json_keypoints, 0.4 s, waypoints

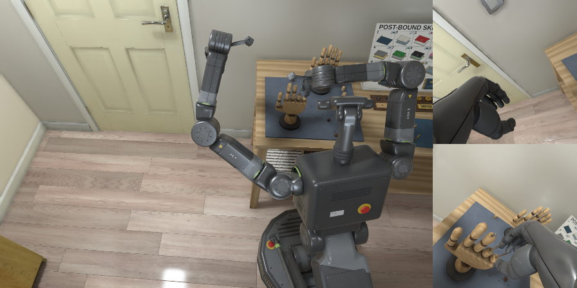R 463 21 997, 5 -1 -100, 96 -29 5, 20, tips 14 32 125, 22 66 127, 3 67 127, -13 75 121, -28 77 109. L 567 353 1101, 0 0 -100, -100 0 0, 29, tips 15 -25 124, 21 -69 125, 4 -69 125, -12 -70 122, -28 -72 109. Base. Camera -347 490 1917, 56 -6 -83, -16 -99 -4
{"right": {"points": [457.1, 22.4, 1117.3, 443.5, 26.7, 996.5, 481.7, 15.3, 998.4], "thumb": [14.2, 31.6, 124.6], "index": [22.3, 66.3, 126.9], "middle": [2.5, 66.8, 127.5], "ring": [-12.6, 74.7, 121.4], "little": [-28.1, 76.5, 109.3]}, "left": {"points": [567.0, 353.2, 1221.0, 542.4, 353.1, 1101.1, 591.3, 352.9, 1101.0], "thumb": [14.9, -25.0, 124.5], "index": [20.8, -69.1, 125.4], "middle": [4.3, -68.7, 125.0], "ring": [-12.4, -69.7, 121.6], "little": [-27.7, -71.7, 109.0]}, "base": [0.0, 0.0, 0.000]}

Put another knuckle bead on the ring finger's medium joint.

{"right": {"points": [456.0, 9.1, 1138.4, 437.9, 14.6, 1017.3, 485.1, 0.5, 1019.7], "thumb": [14.8, 24.4, 124.6], "index": [21.8, 69.8, 126.5], "middle": [4.0, 69.2, 125.6], "ring": [-12.7, 77.1, 121.4], "little": [-27.4, 78.0, 109.3]}, "left": {"points": [566.8, 353.5, 1220.9, 542.2, 353.3, 1100.9, 591.1, 352.8, 1100.9], "thumb": [15.0, -25.0, 124.5], "ring": [-12.4, -69.7, 121.7], "little": [-27.6, -71.5, 109.0]}, "base": [0.1, 0.2, 0.000]}
